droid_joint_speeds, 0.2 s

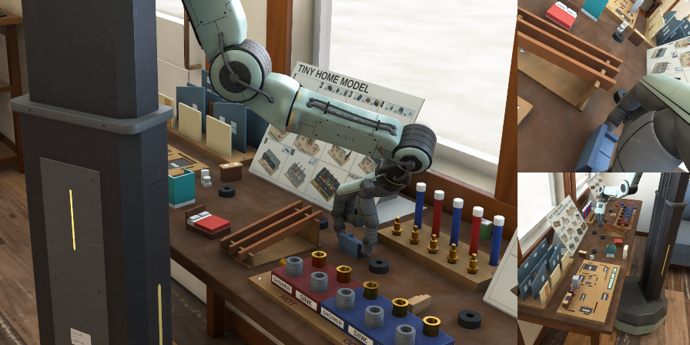R joints 71 15 60 27 -102 -134, 275 -317 11, 1 2 -100, 45 89 2, 37, tips 20 18 149, 20 95 150, 8 53 90, -13 48 79. Torso joints 826. Base. Camera -1121 -893 721, 81 46 -36, 50 -87 2

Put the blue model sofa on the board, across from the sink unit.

[0.00, 0.00, 0.00, 0.00, 0.00, 0.00, 0.70, -0.002, -0.005, 0.000, 0.000, 0.000, 0.000, 0.000, 0.000, 0.000, 0.000, 0.000, 0.000, 0.000, 0.000, 0.000, 0.00]
